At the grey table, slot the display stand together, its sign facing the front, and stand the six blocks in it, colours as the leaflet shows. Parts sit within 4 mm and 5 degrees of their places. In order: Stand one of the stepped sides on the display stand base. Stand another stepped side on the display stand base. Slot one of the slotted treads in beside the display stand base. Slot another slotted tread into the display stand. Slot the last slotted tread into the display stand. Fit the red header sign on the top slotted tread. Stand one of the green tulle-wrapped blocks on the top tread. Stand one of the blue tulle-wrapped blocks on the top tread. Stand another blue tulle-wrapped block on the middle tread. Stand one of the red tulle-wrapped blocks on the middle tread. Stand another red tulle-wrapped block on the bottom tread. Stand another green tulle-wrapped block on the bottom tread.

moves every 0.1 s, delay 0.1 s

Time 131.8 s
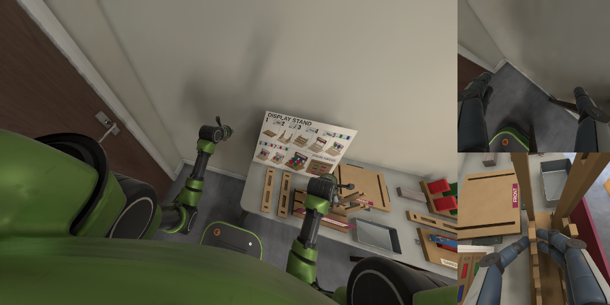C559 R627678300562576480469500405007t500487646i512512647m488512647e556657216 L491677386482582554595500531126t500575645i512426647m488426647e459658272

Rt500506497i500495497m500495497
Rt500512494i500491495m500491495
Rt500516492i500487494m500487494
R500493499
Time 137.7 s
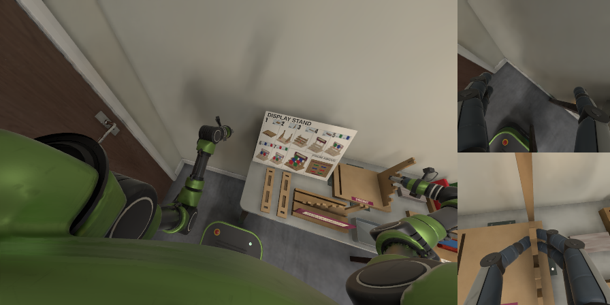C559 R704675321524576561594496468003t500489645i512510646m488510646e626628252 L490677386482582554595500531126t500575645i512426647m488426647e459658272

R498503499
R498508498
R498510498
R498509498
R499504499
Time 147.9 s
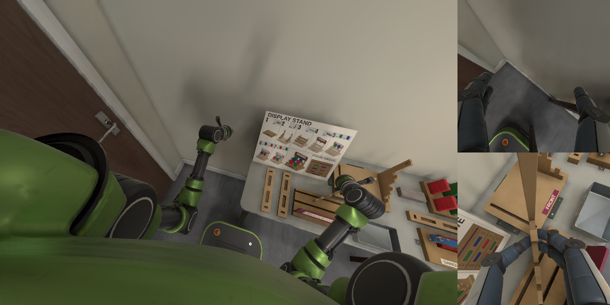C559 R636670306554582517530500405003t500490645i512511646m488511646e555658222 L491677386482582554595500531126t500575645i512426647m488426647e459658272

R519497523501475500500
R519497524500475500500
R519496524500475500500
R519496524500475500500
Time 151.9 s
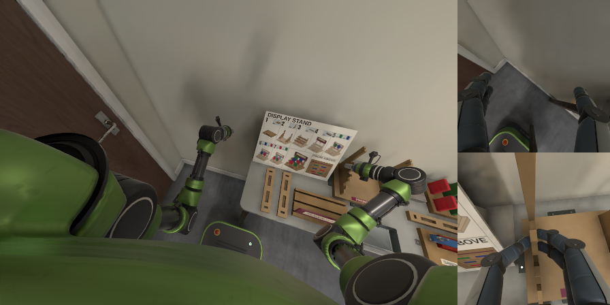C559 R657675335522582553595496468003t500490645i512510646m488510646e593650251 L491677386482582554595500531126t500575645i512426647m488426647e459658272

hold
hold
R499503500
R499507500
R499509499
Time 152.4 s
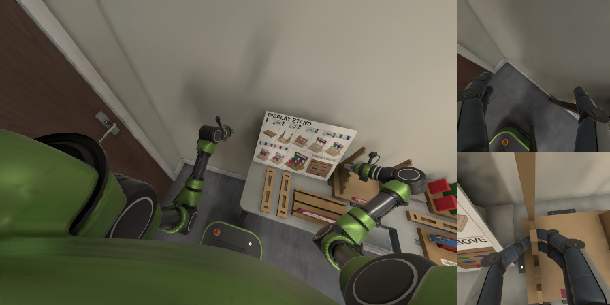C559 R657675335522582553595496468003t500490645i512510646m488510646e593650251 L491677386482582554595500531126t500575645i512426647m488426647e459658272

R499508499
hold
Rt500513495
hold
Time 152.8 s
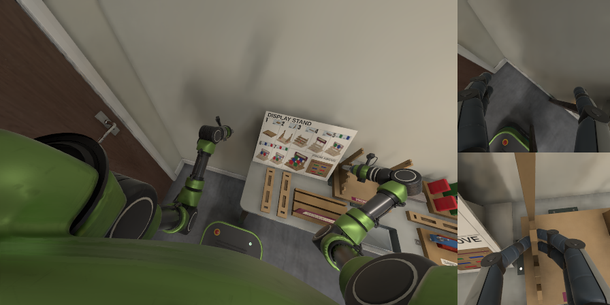C559 R657679335522582553595496468003t500490645i512510646m488510646e592650251 L491677386482582554595500531126t500575645i512426647m488426647e459658272

hold
Rt500507497i500494497m500493497 L496500490
R499498498t500500499i500499500m500499500 L493499479
R496490493t500498500i500501500m500501500 L488499464
R494481487t500497500i500503500m500503500 L485499454
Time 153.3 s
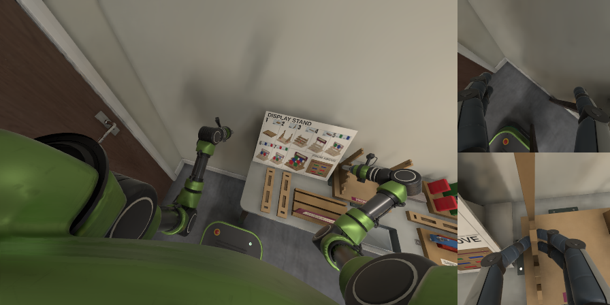C559 R657679335522582553595496468005t500489645i512511646m488511647e592650250 L490677383482582554595500531126t500575645i512426647m488426647e458658269

R492473481500502500500t500497500i500504500m500504500 L484499450
R491471478500504500500t500494500i500507500m500507500 L485499453
R492476478500509500500t500494500 L488499463
R493484479501513501500 L492499475
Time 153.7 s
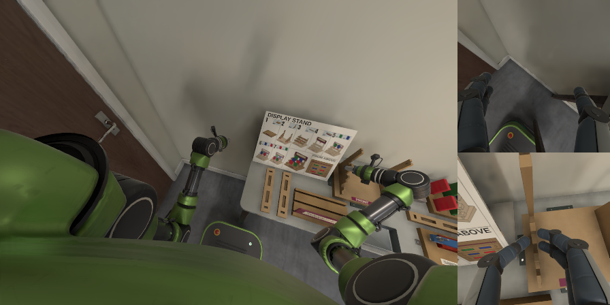C559 R655671330523582552594496466013t500484645i512515647m488515647e590651249 L486676368482582554595500531126t500575645i512426647m488426647e453658254

R493490479501518501500 L495500486
R493492477501522501500 L497500494500500500500
R493492476501524501500
R494491475502524501500 L499499499
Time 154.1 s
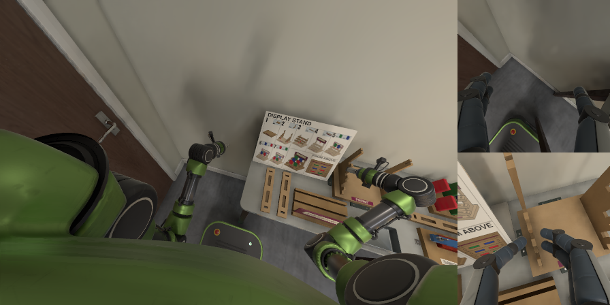C559 R653667323531582548586497449021t500480645i512519647m488519647e584654244 L484676362482582554595500531126t500575645i512426647m488426647e451657248

R494492477502523501500
R495493479501521501500
R496494483501516501500
R497496488501511501500
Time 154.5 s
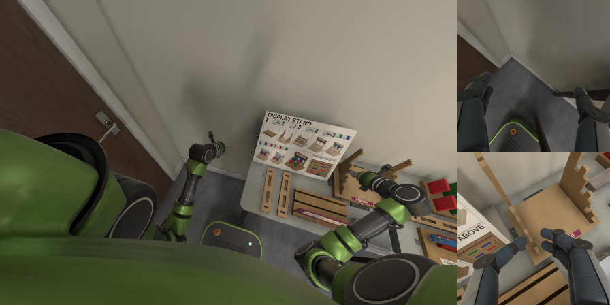C559 R652665315542582540570499428022t500480645i512519647m488519647e576657238 L484676362482582554595500531126t500575645i512426647m488426647e451657248

R498497493
R499499497500503500500
hold
R499499499
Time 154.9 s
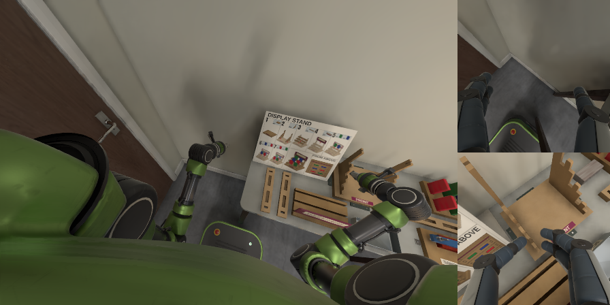C559 R651664312544582536562500422022t500480645i512519647m488519647e573657236 L484676362482582554595500531126t500575645i512426647m488426647e451657248

hold
hold
hold
B500499500
B500492500
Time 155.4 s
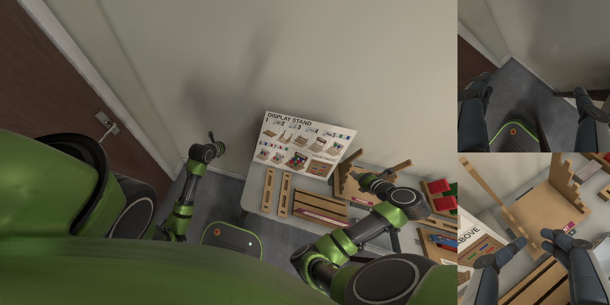C559 R651664312545582536562500422022t500480645i512519647m488519647e573657236 L484676362482582554595500531126t500575645i512426647m488426647e451657248

B501478500
B501463500
B501452500
B501446500
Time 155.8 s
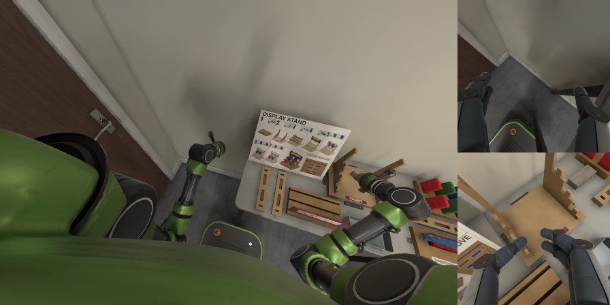C559 R652663311545582535562500422022t500480645i512519647m488519647e573657236 L485677361483582554595500531126t500575645i512426647m488426647e451657248

B502447499
B502453499
B501465500
B500480500
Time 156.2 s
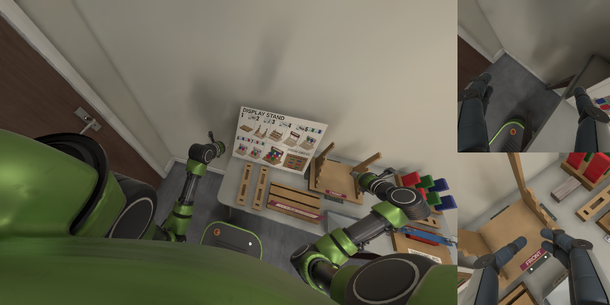C559 R650664312544582536562501422022t500480645i512519647m488519647e569657237 L483676362482582554595501531126t500575645i512426647m488426647e447657249

hold
hold
hold
hold
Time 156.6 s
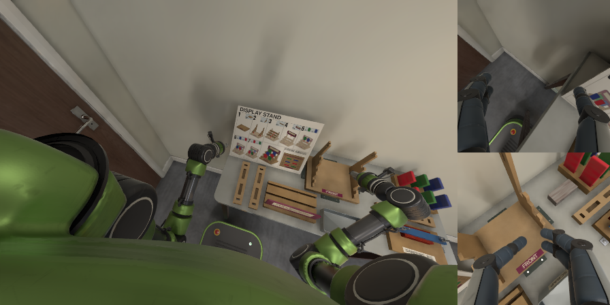C559 R651663312545582536562500422022t500480645i512519647m488519647e573657236 L483676362482582554595500531126t500575645i512426647m488426647e452657248

hold
hold
hold
hold
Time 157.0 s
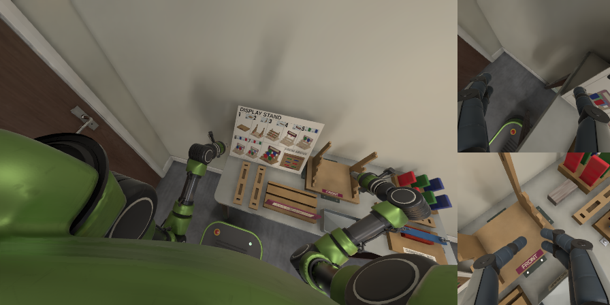C559 R651664312545582536562500422022t500480645i512519647m488519647e572657236 L484676362482582554595500531126t500575645i512426647m488426647e451657248

hold
hold
hold
hold
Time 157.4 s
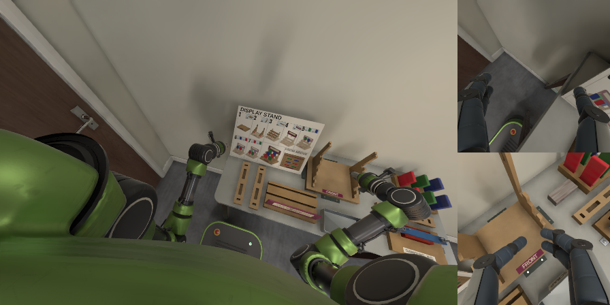C559 R651664312545582536562500422022t500480645i512519647m488519647e573657236 L484676362482582554595500531126t500575645i512426647m488426647e452657248

hold
hold
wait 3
R507502496500503502500t500493500i500507500m500507500
R516504493499507504500t500485500i500514500m500514500
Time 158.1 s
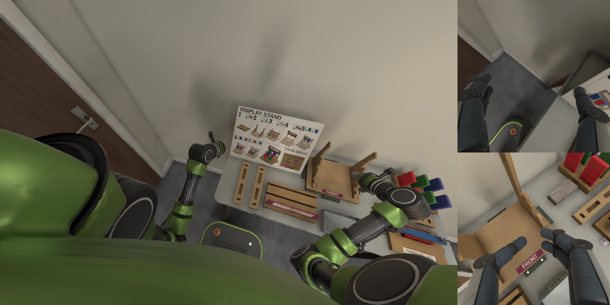C559 R651664312545582536562500422022t500480645i512519647m488519647e573657236 L484676362482582554595500531126t500575645i512426647m488426647e451657248

R528508488499512506500t500487500i500513500
R536511484499516507500
R542513481499519509500
R545514480498520510500
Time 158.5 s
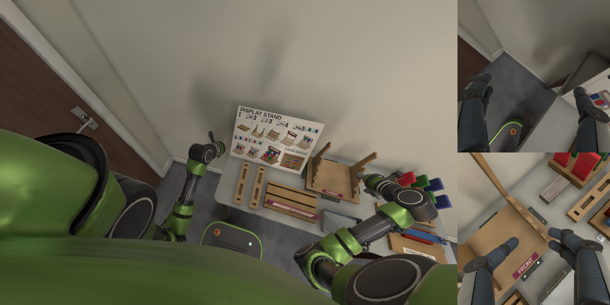C559 R659666309543585530553503415048t500467645i512532647m488532647e577657238 L484676362482582554595500531126t500575645i512426647m488426647e451657248

R547514480498520510500
R547514480498520510500
R547514480498520509500
R546514480498520510500
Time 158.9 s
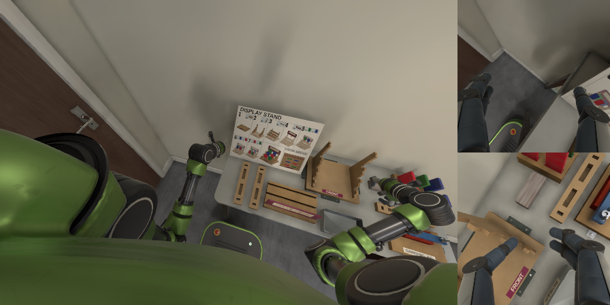C559 R674672302538590518532506405050t500466645i512533647m488533647e586654241 L484676362482582554595500531126t500575645i512426647m488426647e451657248

R546514480498521510500
R547514480498521510500
R547514480498521509500
R547514480498520509500
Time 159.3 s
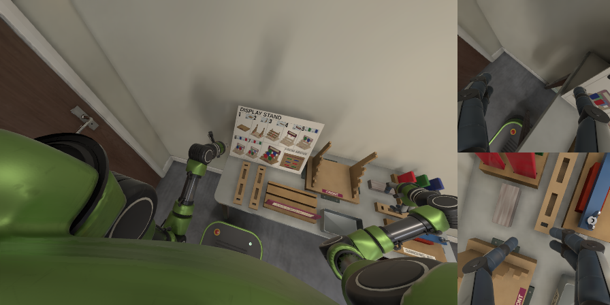C559 R690677296530595508508506400050t500466645i512533647m488533647e598650243 L484676362482582554595500531126t500575645i512426647m488426647e451657248

R546513480498520509500
R545513481498519509500
R540513483498517508500
R532513485499514506500
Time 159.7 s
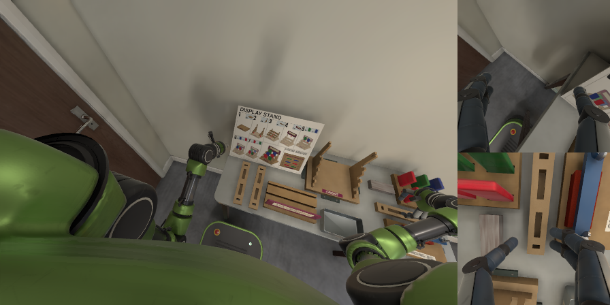C559 R706682290520598500484503401050t500466645i512533647m488533647e611642245 L484676362482582554595500531126t500575645i512426647m488426647e451657248

R521512489499510504500
R511511494
R504508497
R501505499
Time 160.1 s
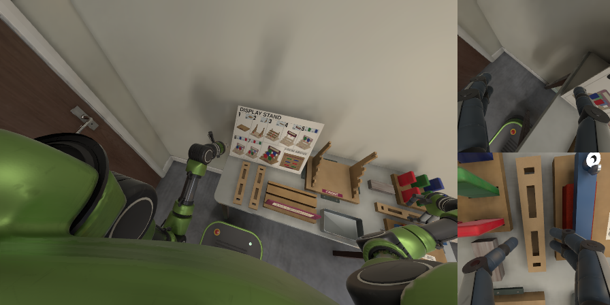C559 R714687286513599496471500404050t500466645i512533647m488533647e619636246 L483676362482582554595500531126t500575645i512426647m488426647e451657248

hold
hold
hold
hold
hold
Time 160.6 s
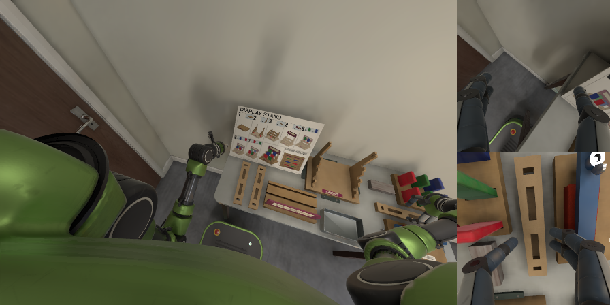C559 R715689286513599496471500404050t500466645i512533647m488533647e620636246 L483676362482582554595500531126t500575645i512426647m488426647e451657248

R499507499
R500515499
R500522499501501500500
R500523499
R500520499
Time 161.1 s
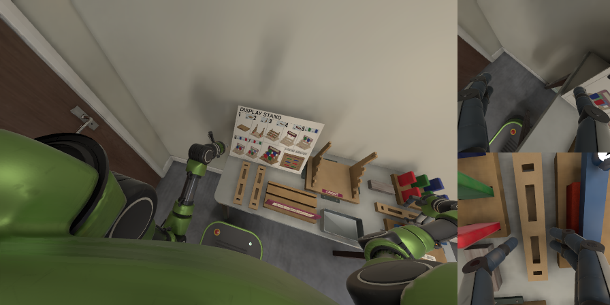C559 R715693286513599496471500404050t500466645i512533647m488533647e620636246 L484676362482582554595500531126t500575645i512426647m488426647e451657248

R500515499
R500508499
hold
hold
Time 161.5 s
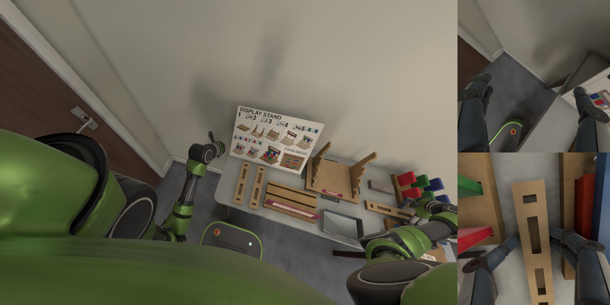C559 R716699286513599496470500405050t500466645i512533647m488533647e620635246 L483676362482582554595500531126t500575645i512426647m488426647e451657248

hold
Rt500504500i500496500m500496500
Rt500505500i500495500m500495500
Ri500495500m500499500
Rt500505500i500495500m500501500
